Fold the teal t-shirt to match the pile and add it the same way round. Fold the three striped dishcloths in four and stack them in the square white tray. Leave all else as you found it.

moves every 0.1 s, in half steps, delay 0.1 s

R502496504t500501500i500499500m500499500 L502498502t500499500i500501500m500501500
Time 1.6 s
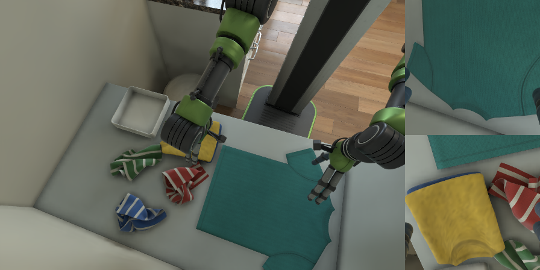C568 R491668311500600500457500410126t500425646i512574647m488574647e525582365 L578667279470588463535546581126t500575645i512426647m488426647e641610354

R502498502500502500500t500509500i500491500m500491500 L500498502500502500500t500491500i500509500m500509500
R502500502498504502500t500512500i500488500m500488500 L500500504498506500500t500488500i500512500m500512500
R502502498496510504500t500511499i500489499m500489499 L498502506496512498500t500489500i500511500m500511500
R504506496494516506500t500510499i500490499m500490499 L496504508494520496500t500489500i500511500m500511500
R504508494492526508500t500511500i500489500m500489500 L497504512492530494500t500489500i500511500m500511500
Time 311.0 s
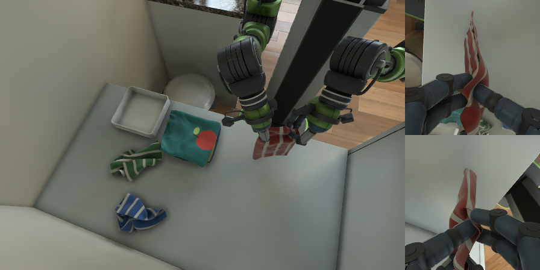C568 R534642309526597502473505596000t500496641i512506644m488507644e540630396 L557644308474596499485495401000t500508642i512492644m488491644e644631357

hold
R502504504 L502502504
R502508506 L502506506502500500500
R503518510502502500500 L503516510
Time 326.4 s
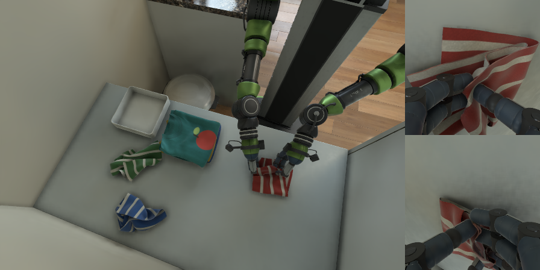C568 R538699294521585452509547588000t500496640i512506644m488507644e544630415 L561704293465585461483453413000t500508642i512492644m488491644e655629362

R502486498506498500500 L502484498506498498500
R502480496510496499500 L502476496510498497500
R504472492512494499500 L502466492512498497500
R501470488516494499500 L501460488516500497500
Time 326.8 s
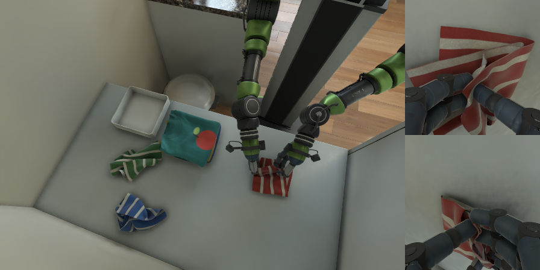C568 R538697293522587455508544589000t500496640i512506644m488507644e544630415 L561701292466587463483456412000t500508642i512492644m488491644e656629363

R503468482518494499500 L499458480518498497500
R500470474522494499500 L498458474520498497500
R500474468524492501500 L498462466522498497500
R500478462526490500500 L498466460524498495500
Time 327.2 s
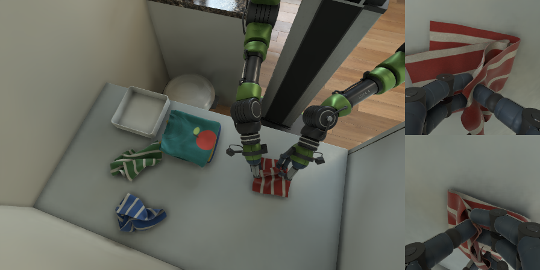C568 R539693290524590464505536593000t500496641i512506644m488507644e543630410 L561696289468590471483465408000t500508642i512492644m488491644e655629363

R499482452526490500500 L495472448526500494500
R497484444528488500500 L492476438526500493500
R496486436528488500500 L492480430526500493500
R494488432528488500500t500518490 L492482428526500493500m500517492
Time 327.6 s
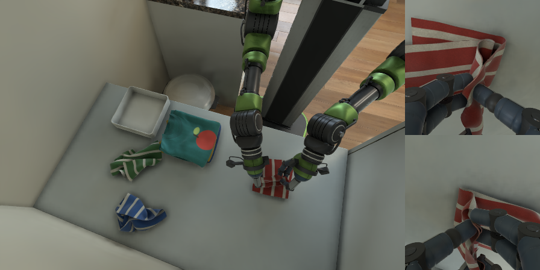C568 R539690283525594479500522598000t500496641i512506644m488507644e541630398 L561692281471594484483478404000t500508642i512492644m488491644e648630361

R492490434526490500500t500511495i500491496m500489495 L490486430526500494500t500486493i500511495m500511496
R491494440524490501500t500497502i500503501m500502500 L490492436524500495500t500500499i500499500m500499500
R491500446520492501500t500486505i500511503m500510502 L491500442520500495500t500510503i500491502m500492502
R491508450516494501500t500484505i500512503m500511502 L491508446514500493500t500512503i500490502m500491502
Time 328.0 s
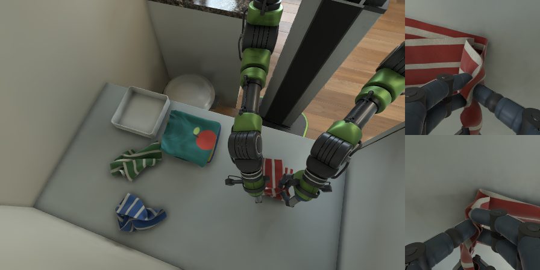C568 R537689273526596494494508599000t500495642i512508644m488508645e538628381 L559690271474597497482492402001t500509642i512491645m488490645e638630353

R489514455514496501500t500487503i500510502m500510502 L489514451512500493500t500511504i500491502m500492502
R489520457512496501500t500495501i500504501m500504501 L489520453510500493500t500505502i500496501m500496501
R490522459510496501500t500499500i500501500 L489522457512500495500t500501500m500499500
R492522462510496501500t500497500i500504500m500504500 L492522460510500495500t500503500i500496500m500496500
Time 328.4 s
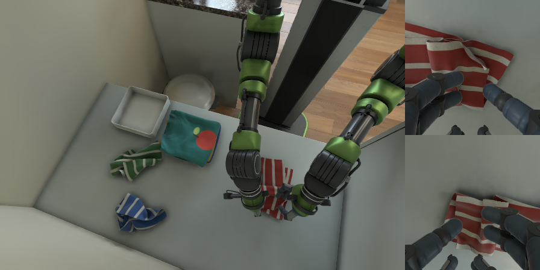C568 R536692266526597502491500600021t500480646i512518647m488518647e535623368 L557693263478597504482500402021t500520646i512482647m488482647e631629344

R492518470510496501500t500490500i500510500m500510500 L492518468510500495500t500509500i500490500m500490500
R495512476510496501500t500491500 L495512476510500495500t500509500
R495506484506496500500 L497506482506500496500
R495500488 L499502488
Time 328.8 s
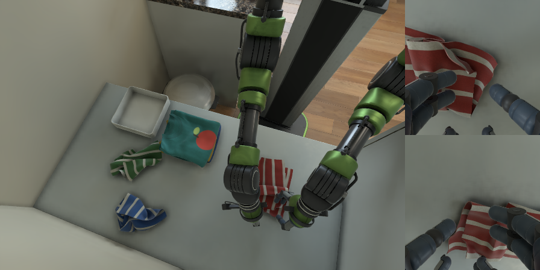C568 R534695261525596508489494599037t500472646i512527647m488527647e534618357 L556696258480598510482506402037t500528646i512474647m488473647e626627337

R496498492500496498500 L500498492498502498500
R496496494 L500496494
R498494494498496496500 L498494494496504498500
R498494496498496496500 L498494494
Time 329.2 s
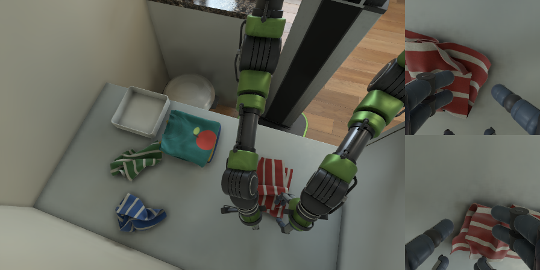C568 R534695259526596509487494599040t500471646i512528647m488528647e533616354 L556696256481598510481506402040t500529646i512472647m488472647e624626335

R498492498498496496500 L498492496
R496488498498496496500 L500490496498502498500
R496486500 L500488498498502498500
R496484500498498496500 L500486498496502498500
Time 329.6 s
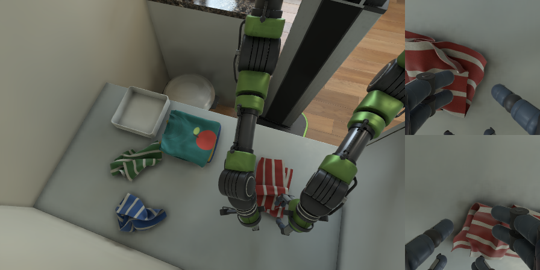C568 R533694258528596509485495599040t500471646i512528647m488528647e532615353 L556695255482598509480505402040t500529646i512472647m488472647e624626334

R498484502498498496500 L500486500
R498486502 L502486502498502498500
R498488502500498498500 L502488502
R498492502
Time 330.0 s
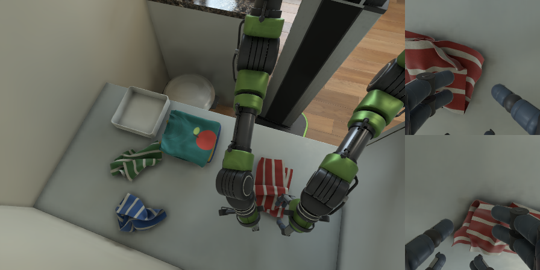C568 R533692258529595508484497599040t500471646i512528647m488528647e531615353 L556693255483598507479504402040t500529646i512472647m488472647e624626334

hold
hold
hold
R492486506500496496500 L505490516498504498500t500501500i500499500m500499500
R481474513500492492500 L510484533496510498500
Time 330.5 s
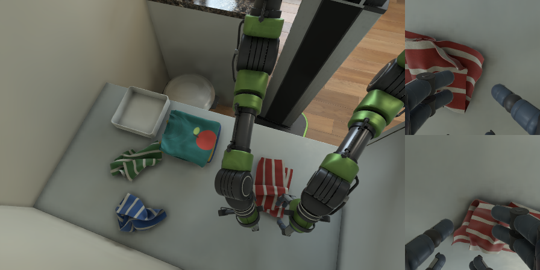C568 R532691258530595509483496599040t500471646i512528647m488528647e531615353 L556692255484598507479504402040t500529646i512472647m488472647e624626334

R465454522501488484500 L517476559494516494500
R452442531501482478500 L523474579494522492500
R442432537502480474500 L525476593493526490500
R438430540502478472500t500501500i500499500m500499500 L528480599493530490500
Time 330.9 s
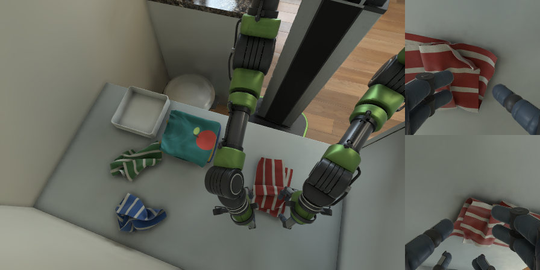C568 R528686261535593511478497598040t500471646i512528647m488528647e528615354 L558690261486599506473502404042t500530646i512471647m488471647e628628340

R436430542504476470500t500505499i500496499m500496499 L528490601493530490500
R436432542506476468500t500501500i500499500m500499500 L526498599493530490500
R437434546508474465500i500499500m500499500 L524508599493528490500
R435436548510474465500t500499500 L522518599496528492500
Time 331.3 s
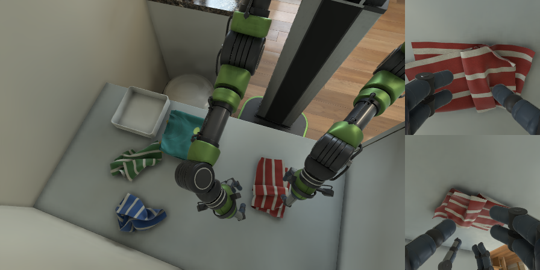C568 R519676267547586517466500594035t500474645i512526647m488526646e520613353 L562687276492600503458500409042t500530646i512471647m488471647e636630351

R435438552512474463500 L518528601496528492500
R437440554512474465500 L516536599496526492500
R447448547510478469500 L513536585496524492500
R458460538507482476500 L510532568498518494500
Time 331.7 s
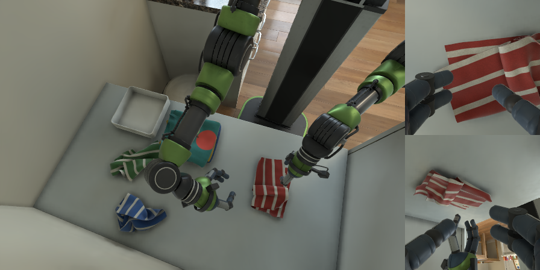C568 R509666274560575529454503589036t500473645i512526647m488526647e510605347 L565691292497600501445499417042t500530646i512471647m488471647e645630359

R475474525 L507520544
hold
L503504510500502500500
hold
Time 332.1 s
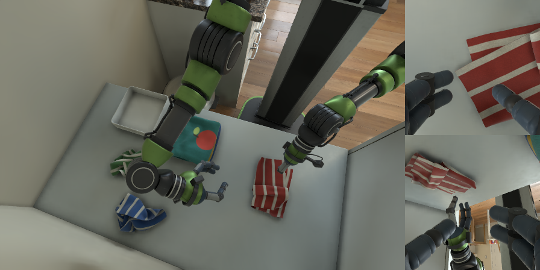C568 R504661279565568535448506585036t500473645i512526647m488526647e504599344 L566695300500600500439500421042t500530646i512471647m488471647e649630361

hold
hold
L500508504500508500500t500497499i500502499m500502499
L500520506498514502500t500489497i500508498m500508498
L498532508498520502500t500496499i500503499m500503499
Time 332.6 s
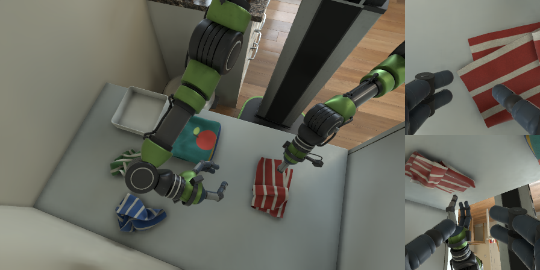C568 R504661279565567536448505585036t500473645i512526647m488526647e503599344 L566696300500600500438500422041t500530646i512472647m488471647e649630361

L501542510498524502500t500489497i500509498m500508498
L500546508498518502500t500503501i500499501m500499501
L500544504498512502500t500504502
L500532502
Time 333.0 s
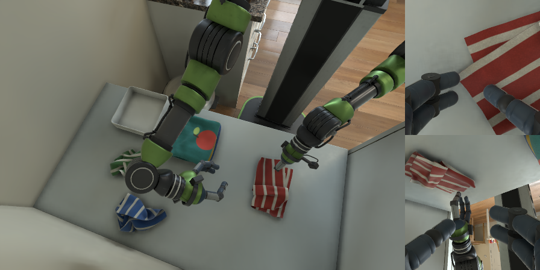C568 R504661279565567536448505585036t500473645i512526647m488526647e504599344 L566701301499600499429499429025t500520643i512479645m488478645e650630361

Lt500501501i500499501
L500506500t500496499i500503500m500502500
L500506500t500493498i500507499m500506499
L500506498t500486495i500512497m500512497
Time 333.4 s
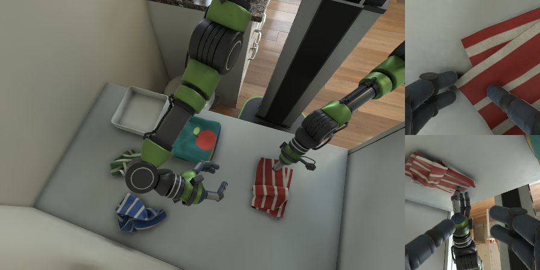C568 R504661279565567536448505585036t500473645i512526647m488526647e504599344 L565705301498600498428498431032t500524645i512476646m488475646e649630361

L498504498t500478491i500519494m500518494
L498502496t500477489i500520493m500519493
Lt500485494m500513496
L498498498t500495500i500507499m500506499
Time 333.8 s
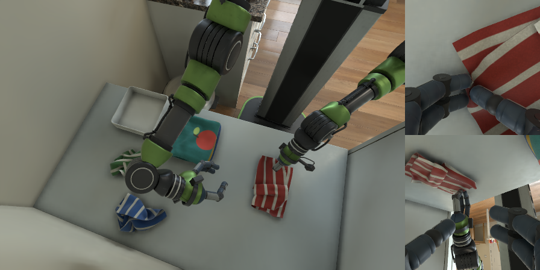C568 R504661279565567536448505585036t500473645i512526647m488526647e503599344 L565706301499600499428498431000t500504637i512492642m488492641e649630361

L498498498498500502500t500500502i500503500m500503500
L498500498t500502503i500502501m500501501
L496500496t500503503i500501500
Lt500503503i500501501m500500501
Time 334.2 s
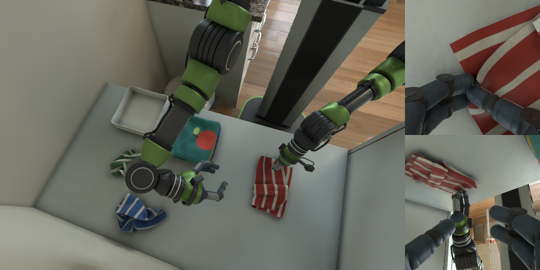C568 R504661279565567536448505585036t500473645i512526647m488526647e504599344 L564705300498600498428497431000t500503639i512492644m488492643e648630361

L496502496t500500501i500502500m500502500
L498502496t500491496i500510497m500509497
L496504496498500502500t500481489i500517492m500517492
L496504496
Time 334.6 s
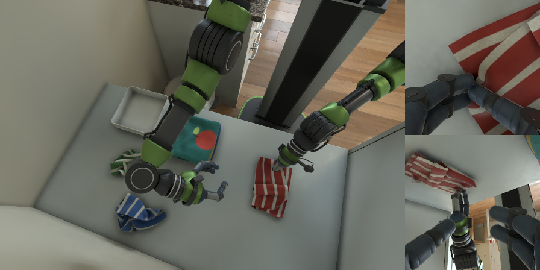C568 R504661279565567536448505585036t500473645i512526647m488526647e503599344 L564705300498600498428497431000t500504641i512493644m488493644e648630360

L496504496t500482489i500516492m500516492
L498504498498500502500
hold
hold
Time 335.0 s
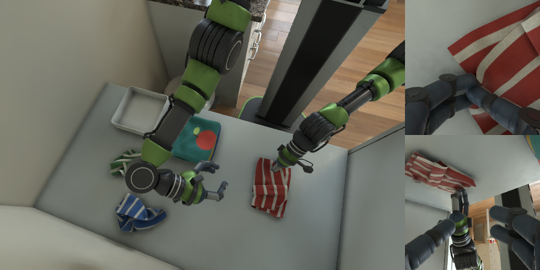C568 R504661279565567536448505585036t500473645i512526647m488526647e503599344 L563705299497600497428495431000t500503640i512495644m488495643e647630360

hold
hold
L500494500502498498500
L500486498
L500476496504494496500
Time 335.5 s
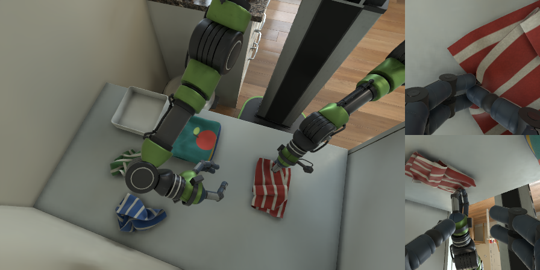C568 R504661279565567536448505585036t500473645i512526647m488526647e503598344 L563705299497600497428495431000t500503640i512495644m488495643e647630360

L500468496504494496500
L500464496506492496500i500517491
L500466498504494496500m500513493
L500476500
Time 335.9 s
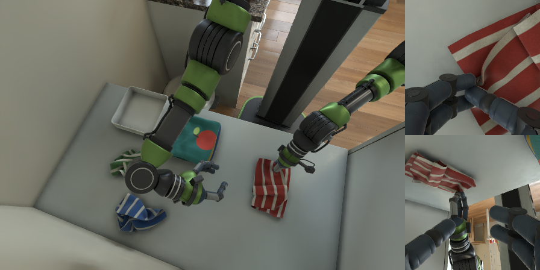C568 R504661279565567536448505585036t500473645i512526647m488526647e504599344 L563701298499600499430498428000t500501640i512495644m488497643e646630359

L500486500502498498500
hold
hold
hold
